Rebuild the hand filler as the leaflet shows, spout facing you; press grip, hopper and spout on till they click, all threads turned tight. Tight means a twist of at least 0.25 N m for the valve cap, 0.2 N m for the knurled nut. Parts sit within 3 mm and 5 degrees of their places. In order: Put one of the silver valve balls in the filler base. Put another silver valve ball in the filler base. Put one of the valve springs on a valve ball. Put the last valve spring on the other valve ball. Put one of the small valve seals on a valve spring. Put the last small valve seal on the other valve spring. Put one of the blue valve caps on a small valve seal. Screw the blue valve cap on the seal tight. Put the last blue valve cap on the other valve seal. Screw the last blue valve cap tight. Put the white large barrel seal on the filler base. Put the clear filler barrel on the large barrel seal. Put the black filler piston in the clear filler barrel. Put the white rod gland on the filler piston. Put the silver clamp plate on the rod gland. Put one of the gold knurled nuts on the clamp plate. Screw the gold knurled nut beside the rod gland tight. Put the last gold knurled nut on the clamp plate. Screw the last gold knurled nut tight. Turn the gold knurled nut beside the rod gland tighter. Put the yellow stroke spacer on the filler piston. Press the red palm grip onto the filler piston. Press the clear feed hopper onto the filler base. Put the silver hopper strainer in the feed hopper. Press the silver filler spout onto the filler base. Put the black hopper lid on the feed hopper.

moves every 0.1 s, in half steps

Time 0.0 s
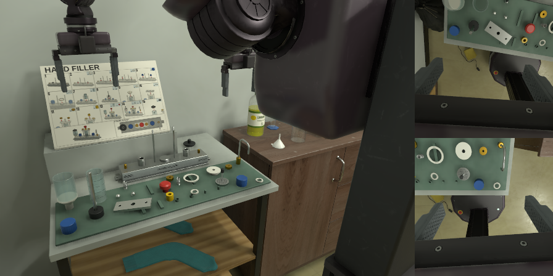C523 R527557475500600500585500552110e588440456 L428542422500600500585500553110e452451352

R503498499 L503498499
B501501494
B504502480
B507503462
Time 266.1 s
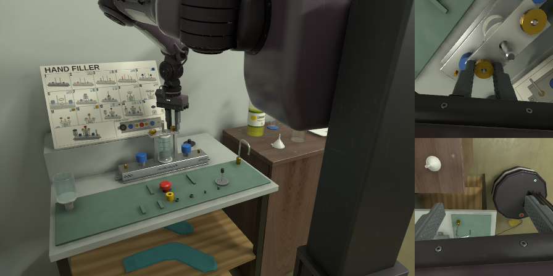C523 R607548500500600499554500416110e660465449 L469596495500600500410500544025e450492430

hold
L499498497500530500500
L499498497500554500500
L499498497500538500500e502500501
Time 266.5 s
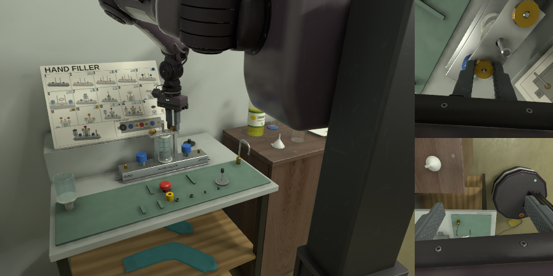C523 R607548500500600499554500416110e660465449 L469596495500600500421500561025e451490431

hold
hold
hold
L499498497500542500500e504506505
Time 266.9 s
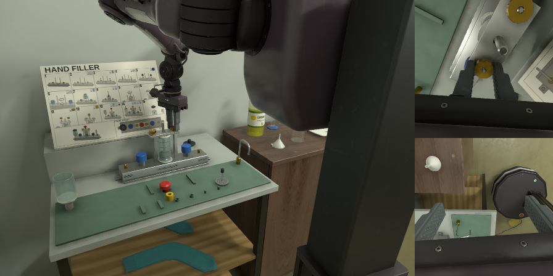C523 R607548500500600499554500416110e660465449 L469596495500600500424500565024e451491431

L499498497500580500500e504506505
L499498497500592500500e504506505
L499498497500592500500
L499498497500592500500
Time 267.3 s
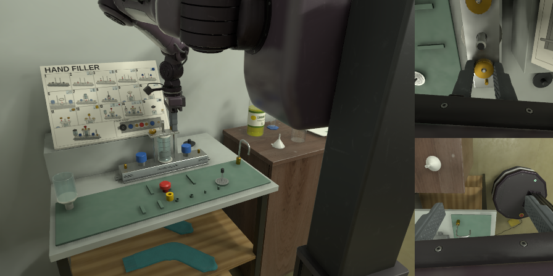C523 R607548500500600499554500416110e660465449 L469596494500600500478500598025e451491431

L499498497500586500510
L499498497500556500509
hold
hold
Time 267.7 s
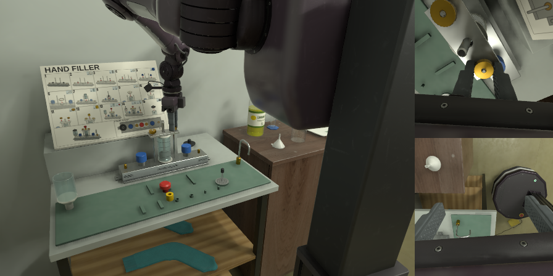C523 R607548500500600499554500416110e660465449 L469596494500600500519500598025e452488431

hold
hold
hold
hold
L499480494501498498504
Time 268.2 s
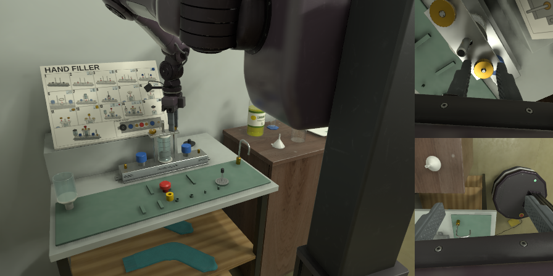C523 R607548500500600499554500416110e660465449 L469596494500600500519500598034e452488431

L501462488501488498500
L500464471500464500500
L499476454500438500500
L499492447500426500500
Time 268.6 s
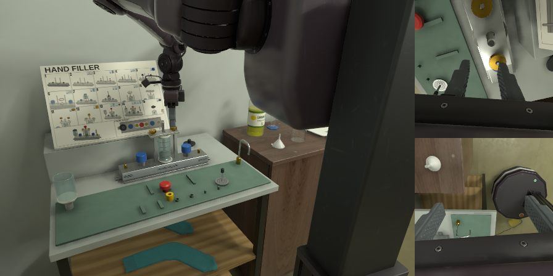C523 R607548500500600499554500416110e660465449 L469589488500600501485499599038e447485425

L500506445500424500500
L500520445500424500500
L502528446500424500500
L502530446500424500500
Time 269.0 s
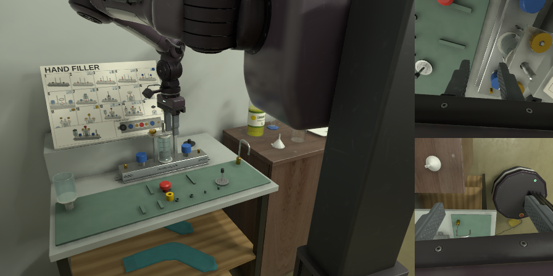C523 R607548500500600499554500416110e660465449 L470594476500600500433499574038e439490418

L500534445500424500500
L501536443500424500500e480524472
L503534445501424498500e485520476
L502534446501424498500e484528473
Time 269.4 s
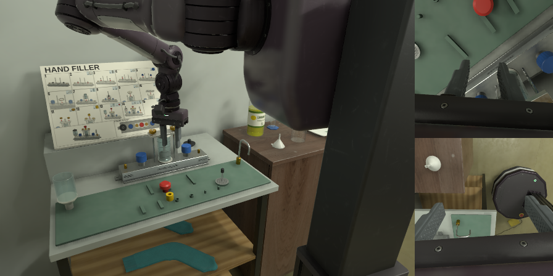C523 R607548500500600499554500416110e660465449 L470602464500600501403500525038e434496411

L501534448500424500500e484530473
L500536445500426500500e486526474
L502534446500426500500
L502534446500424500500
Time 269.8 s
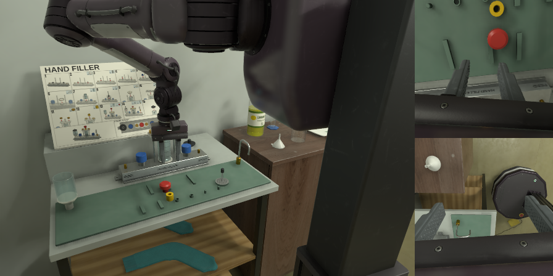C523 R607548500500600499554500416110e660465449 L470610453500600500405500468038e431502404

L502534446501422498500
L502536446501424498500
L502536446500426500500
L501534451500432500500
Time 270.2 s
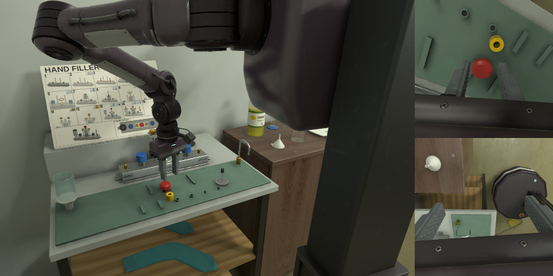C523 R607548500500600499554500416110e660465449 L471618441500600500438500421038e428508396

L501532458500442500500
L502528472500462500500
L500524486500480500500e501504506
L500514493500492500500e503502509
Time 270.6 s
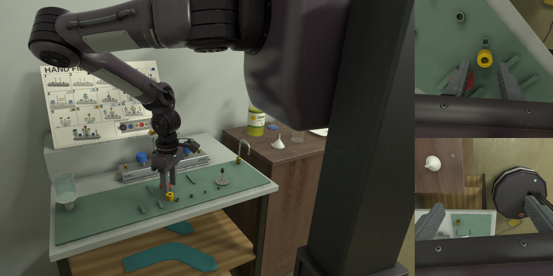C523 R607548500500600499554500416110e660465449 L471624436500600500460500408038e428511393

hold
hold
hold
L499514497
L498530496
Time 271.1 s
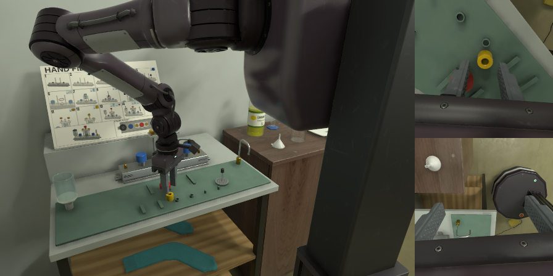C523 R607548500500600499554500416110e660465449 L471625436500600500460500408038e428511393

L499532497
L499528497
L501516498
hold
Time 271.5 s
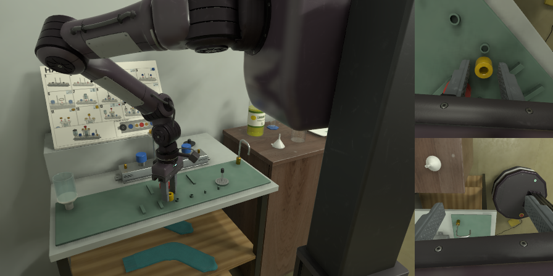C523 R607548500500600499554500416110e660465449 L471631436500600500460500408038e429514395

hold
L499498497500500500481
hold
hold
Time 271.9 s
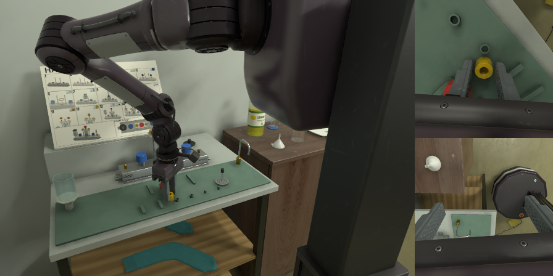C523 R607548500500600499554500416110e660465449 L471631436500600500460500408024e429514395

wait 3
L501500498500500500495
hold
hold
L498480499
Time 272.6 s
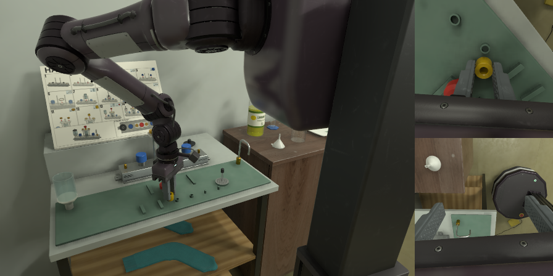C523 R607548500500600499554500416110e660465449 L471631436500600500460500408023e429514395

L499458502
L496438517500496500500
L494426534500494500500
L490424551500492500500
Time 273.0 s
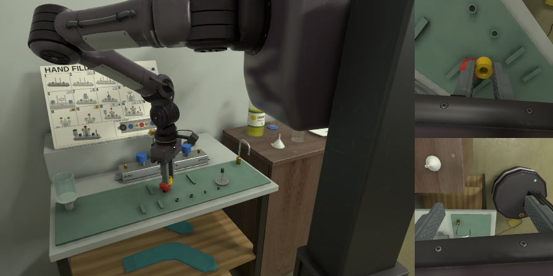C523 R607548500500600499554500416110e660465449 L469617442500600501463501407023e428509393

L489430564500490500500e508472534
L486436572500490500500e512470544
L485436574500490500500
L487436571500490500500
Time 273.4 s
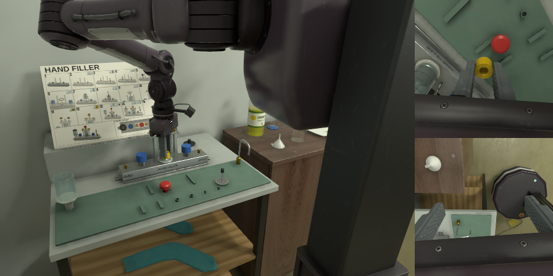C523 R607548500500600499554499416110e660465450 L466602458500600501470501405023e429503400

L488436569499490502500
L487436571499490502500
L487436571500490500500e526456551
L486436572500490500500e531442551
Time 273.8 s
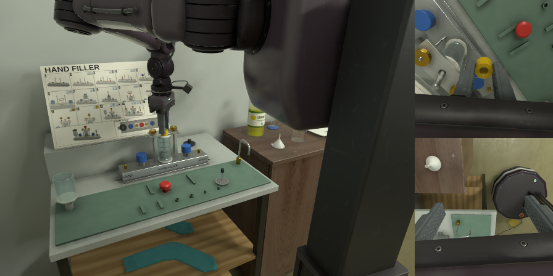C523 R607548500500600499554500416110e660465449 L463588474500600500478500402023e433496409

L484438571502490501500e536442550
L486456568502490501500e539458550
L488476562500492500500e539480550
L491500539500494500500
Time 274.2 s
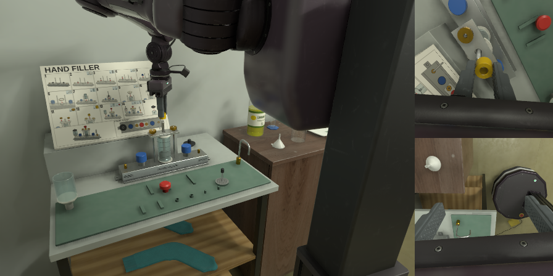C523 R607548500500600499554500416110e660465449 L460580489500600500485500401023e441487420

L496516517
L496514502
hold
hold
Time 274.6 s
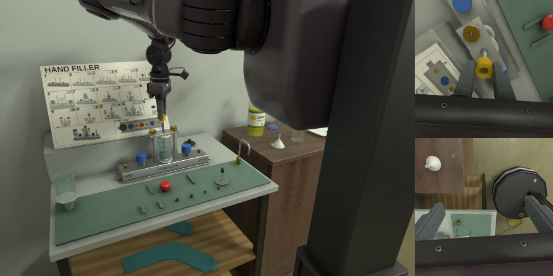C523 R607548500500600499554500416110e660465449 L460583490500600500485500401023e443488422

L502498497
hold
hold
L499506497
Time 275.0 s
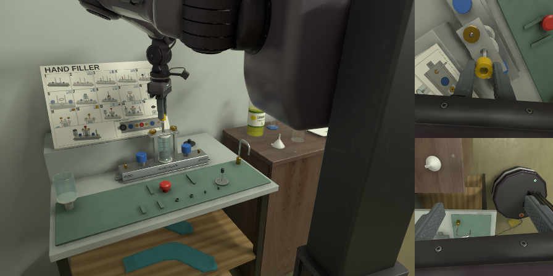C523 R607548500500600499554500416110e660465449 L460583490500600500485500401023e443488422

L499514497
L501518496
L501520496
L499528497
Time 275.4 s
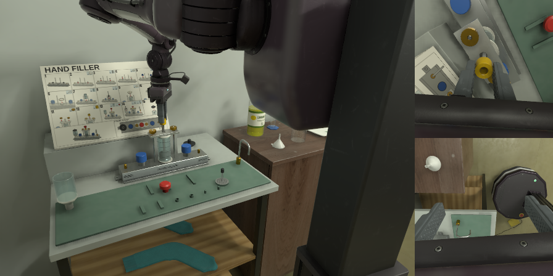C523 R607548500500600499554500416110e660465449 L460587490500600500485500401023e443490422

L501534498
L501534498
L499528497
L499514497
